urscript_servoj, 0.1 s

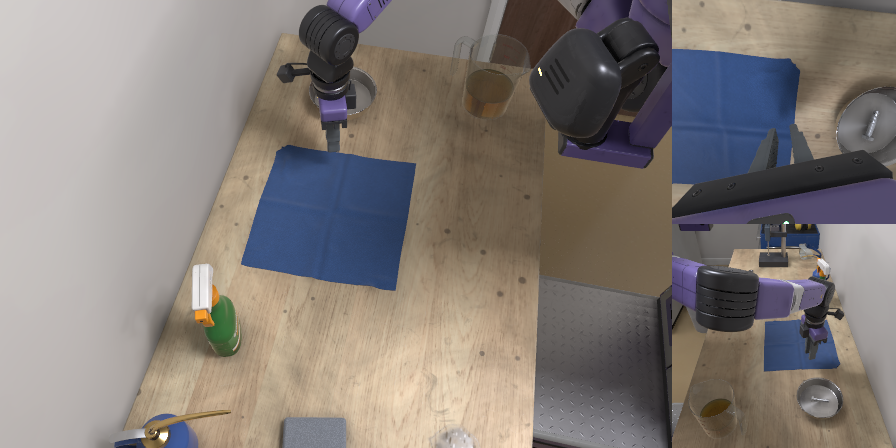R joints 51 101 -111 109 95 -67 36, 783 -34 68, -1 0 -100, 32 -95 -1, 22. Torso joints 481. Camera 608 677 950, 12 -50 -86, -98 -22 -1
servoj([0.8835, 1.7701, -1.9424, 1.9025, 1.6573, -1.1607, 0.6328])
rq_move(205)
set_torso([0.481])

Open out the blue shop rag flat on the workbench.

servoj([0.8030, 1.7478, -1.9355, 1.7425, 1.6947, -1.1846, 0.2656])
set_torso([0.480])
